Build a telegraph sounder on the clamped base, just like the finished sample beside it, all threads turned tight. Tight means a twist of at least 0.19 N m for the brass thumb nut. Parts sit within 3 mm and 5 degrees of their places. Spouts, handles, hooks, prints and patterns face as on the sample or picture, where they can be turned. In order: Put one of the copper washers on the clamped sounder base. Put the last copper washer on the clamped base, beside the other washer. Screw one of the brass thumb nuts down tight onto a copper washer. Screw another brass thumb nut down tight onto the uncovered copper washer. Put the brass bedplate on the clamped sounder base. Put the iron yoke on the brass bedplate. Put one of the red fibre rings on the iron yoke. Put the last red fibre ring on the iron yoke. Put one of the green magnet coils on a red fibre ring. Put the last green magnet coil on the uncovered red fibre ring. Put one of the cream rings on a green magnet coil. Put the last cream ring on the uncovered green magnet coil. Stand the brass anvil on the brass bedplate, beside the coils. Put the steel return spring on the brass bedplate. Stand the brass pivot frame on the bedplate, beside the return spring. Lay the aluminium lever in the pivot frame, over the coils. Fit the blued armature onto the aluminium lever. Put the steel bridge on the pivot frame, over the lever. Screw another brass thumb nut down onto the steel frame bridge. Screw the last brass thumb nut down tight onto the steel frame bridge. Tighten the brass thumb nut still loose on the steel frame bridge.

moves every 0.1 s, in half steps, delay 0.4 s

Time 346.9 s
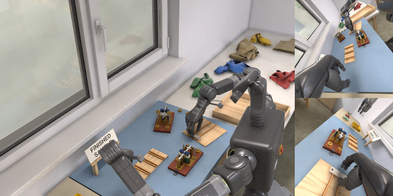C533 R554781595498600498426497433030t515524624i523569625m507569625r490540566l479539560e639732652 L471745489500600501475501403017t515476624i515431626m507457574r490460566l479460559e511740427

R503516501
R503506501
R502502499
Rt500502500i500499500m500498500
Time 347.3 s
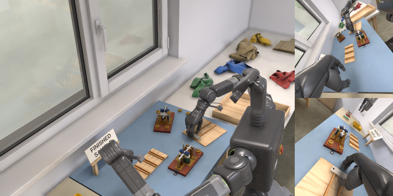C533 R554787595498600498426497433030t515524624i523569625m507569625r490540566l479539560e639734653 L471745489500600501475501403017t515476624i515431626m507457574r490460566l479460559e511740427

Rt500504500i500496500m500496500
hold
Rt500504500i500496500m500496500
Rt500505500i500496500m500496500
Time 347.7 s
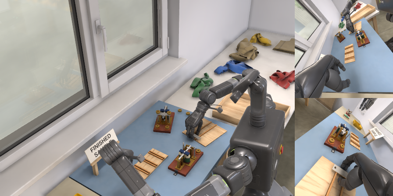C533 R554787595498600498425497433030t515524624i523569625m507569625r490540566l479539560e638734653 L471745488500600501475501403017t515476624i515431626m507457574r490460566l479460559e511740427

Ri500496500m500496500
Rt500506500i500496500m500496500
Rt500507499i500496500m500496500
Rt500508499i500496500m500496500
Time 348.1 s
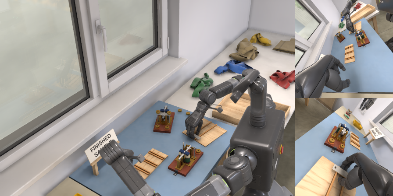C533 R554787595498600498425497433024t515525625i523564625m507564625r490540566l479539560e638734653 L471745489500600501475501403017t515476624i515431626m507457574r490460566l479460559e511740427

Rt500508499i500496500m500495500
Rt501506498i500499499m499499499
Rt501512497i499497499m499497498r500500498l500500498
Rt502518495i499495498m499495497r500500497
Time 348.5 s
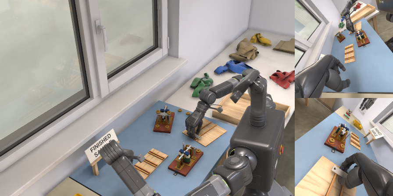C533 R554787595498600498425498433017t515527625i524559626m507559625r490540566l479539560e638734653 L471745489500600501475501403017t515476624i515431626m507457574r490460566l479460559e511740427

Ri499494498r500500497l501500497
Rm500494497r500500497
Ri499493498r500500497l501501497
Rr500500497
Rr500500497l500500498
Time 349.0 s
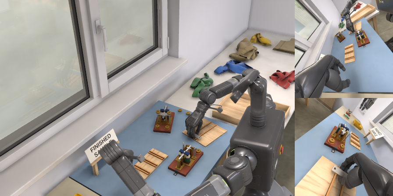C533 R554787595498600498425497433016t515529624i523559625m506559625r490540563l479539557e638734653 L471745489500600501475501403017t515476624i515431626m507457574r490460566l479460559e511740427

Rr500501497l500500498
R502500499
R502494499e500492500
R500484500t501516496r500501498l500501499
